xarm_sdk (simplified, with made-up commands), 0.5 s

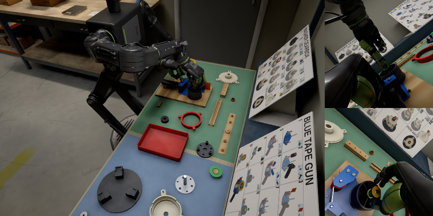R 479 -70 104, -1 -1 -100, 100 2 -1, 33, tips 15 23 125, 24 70 125, 6 71 125, -10 41 66, -21 39 59. L 394 -36 81, 63 -19 -75, -72 19 -66, 0, tips 21 -44 80, 18 -45 123, 6 -44 74, -10 -40 66, -22 -38 60. Base. Camera 712 -920 799, -33 63 -70, 92 40 -7
right.set_servo_cartesian([478.9, -70.3, 104.0, -179.7, 0.5, 91.3])
right.set_gripper_position(289)
right.move_thumb(15.0, 22.8, 124.5)
right.move_index(24.1, 70.4, 125.3)
right.move_middle(5.8, 70.5, 125.0)
right.move_ring(-9.6, 40.6, 65.7)
right.move_little(-20.9, 39.3, 59.4)
left.set_servo_cartesian([393.7, -36.5, 80.5, -138.4, -1.0, -105.9])
left.set_gripper_position(0)
left.move_thumb(21.0, -44.1, 80.2)
left.move_index(17.6, -44.8, 123.3)
left.move_middle(6.1, -43.5, 74.4)
left.move_ring(-9.8, -40.4, 66.2)
left.move_little(-21.9, -38.3, 59.7)
base.move(0.0, 0.0, 0.0)

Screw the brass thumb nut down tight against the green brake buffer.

right.set_servo_cartesian([478.8, -70.2, 103.3, -179.4, 0.3, 137.8])
right.set_gripper_position(294)
right.move_thumb(15.0, 22.6, 124.5)
right.move_middle(5.8, 70.6, 125.0)
right.move_ring(-9.7, 40.6, 65.9)
right.move_little(-21.4, 39.3, 58.8)
left.set_servo_cartesian([393.7, -36.5, 71.5, -139.4, -0.6, -105.9])
left.move_thumb(21.6, -44.2, 80.9)
left.move_index(20.6, -33.0, 117.4)
left.move_middle(6.2, -43.5, 74.8)
left.move_ring(-9.5, -40.2, 66.7)
left.move_little(-21.8, -38.5, 60.3)
base.move(0.0, 0.1, 0.0)
